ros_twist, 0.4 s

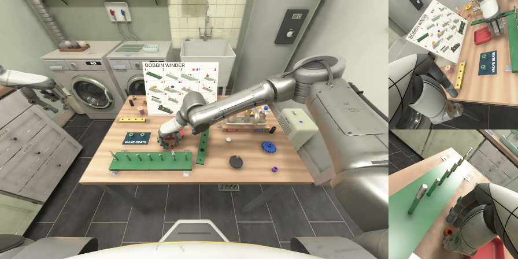R 476 105 21, -1 0 -100, -11 99 0, 24, tips 15 31 135, 25 71 135, 7 71 135, -11 43 71. L 518 509 202, 0 -1 -100, -58 82 -1, 5, tips 16 -36 134, 17 -66 135, 7 -47 80, -11 -44 71. Base. Head 0 48. Camera 134 2 511, 67 0 -75, 0 -100 0

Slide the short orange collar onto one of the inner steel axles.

right_twist: {linear: {x: 0.002, y: -0.002, z: -0.007}, angular: {x: 0.00, y: 0.00, z: 0.00}}
right_gripper: {position: 0.020}
right_thumb: {thumb_x: 0.002, thumb_y: 0.009, thumb_z: 0.001}
right_index: {index_x: -0.001, index_y: -0.007, index_z: -0.001}
right_middle: {middle_x: 0.000, middle_y: -0.010, middle_z: 0.000}
right_ring: {ring_x: 0.000, ring_y: 0.000, ring_z: 0.000}
left_twist: {linear: {x: 0.000, y: 0.000, z: 0.000}, angular: {x: 0.00, y: 0.00, z: 0.00}}
left_gripper: {position: 0.005}
left_thumb: {thumb_x: 0.000, thumb_y: 0.000, thumb_z: 0.000}
left_index: {index_x: 0.000, index_y: 0.000, index_z: 0.000}
left_middle: {middle_x: 0.000, middle_y: 0.000, middle_z: 0.000}
left_ring: {ring_x: 0.000, ring_y: 0.000, ring_z: 0.000}
cmd_vel: {linear: {x: 0.000, y: 0.000}, angular: {z: 0.000}}
head: {pan: 0.00, tilt: 0.00}
